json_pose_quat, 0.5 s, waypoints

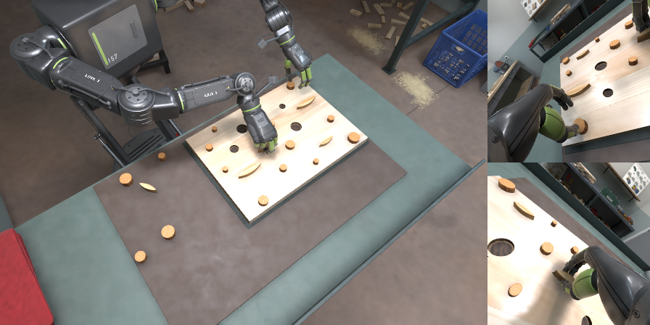R 576 133 57, 3 -1 -100, 98 -22 3, 9, tips 15 36 124, 23 60 125, 6 60 125, -10 43 56, -22 42 51. L 487 406 77, 10 0 -100, -100 0 -10, 37, tips 15 -21 124, 23 -73 125, 7 -73 125, -10 -40 64, -22 -40 57. Base. Camera 921 -352 937, -34 38 -86, 74 67 0
{"right": {"position": [0.576, 0.133, 0.057], "rotation": [0.013, 0.780, 0.626, 0.010], "gripper": 0.009, "thumb": [0.015, 0.036, 0.124], "index": [0.023, 0.060, 0.125], "middle": [0.006, 0.060, 0.125], "ring": [-0.010, 0.043, 0.056], "little": [-0.022, 0.042, 0.051]}, "left": {"position": [0.487, 0.406, 0.077], "rotation": [0.034, -0.705, 0.708, -0.035], "gripper": 0.037, "thumb": [0.015, -0.021, 0.124], "index": [0.023, -0.073, 0.125], "middle": [0.007, -0.073, 0.125], "ring": [-0.010, -0.040, 0.064], "little": [-0.022, -0.040, 0.057]}, "base": [0.000, 0.000, 0.000]}

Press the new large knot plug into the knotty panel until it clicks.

{"right": {"position": [0.575, 0.131, 0.065], "rotation": [0.020, 0.780, 0.625, 0.017], "gripper": 0.020, "thumb": [0.015, 0.031, 0.124], "index": [0.022, 0.065, 0.125], "middle": [0.006, 0.065, 0.125], "ring": [-0.010, 0.043, 0.055], "little": [-0.021, 0.041, 0.052]}, "left": {"position": [0.492, 0.405, 0.054], "rotation": [0.037, -0.705, 0.707, -0.037], "ring": [-0.010, -0.040, 0.065], "little": [-0.022, -0.039, 0.059]}}
